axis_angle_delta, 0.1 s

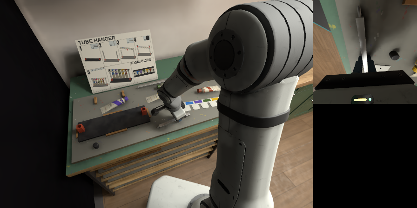R 435 168 31, 20 -23 -95, 76 65 0, 13. Base. Head 14 49. Camera -1 169 624, 64 16 -75, 24 -97 0

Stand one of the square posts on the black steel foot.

position: 0.0 0.0 1.1; rotation: 0.12 -0.96 0.25 0.1; gripper: 0.0
base: 0.0 0.0 0.0
